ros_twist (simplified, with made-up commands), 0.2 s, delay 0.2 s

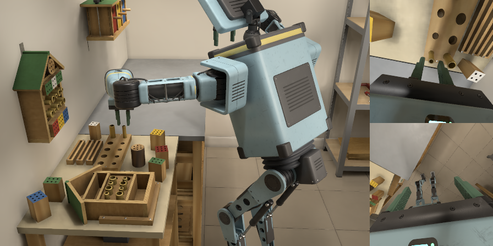R 399 -166 1175, 0 0 -100, 0 -100 0, 110. L 501 393 885, 0 1 -100, 73 68 0, 33. Base. Camera -837 1251 1665, 66 -61 -45, -68 -73 -1

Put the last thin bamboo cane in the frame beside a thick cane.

right_twist: {linear: {x: 0.000, y: 0.000, z: 0.000}, angular: {x: 0.00, y: 0.00, z: 0.00}}
right_gripper: {position: 0.110}
left_twist: {linear: {x: -0.001, y: 0.000, z: -0.013}, angular: {x: 0.00, y: 0.00, z: 0.00}}
left_gripper: {position: 0.033}
cmd_vel: {linear: {x: 0.000, y: 0.000}, angular: {z: 0.00}}
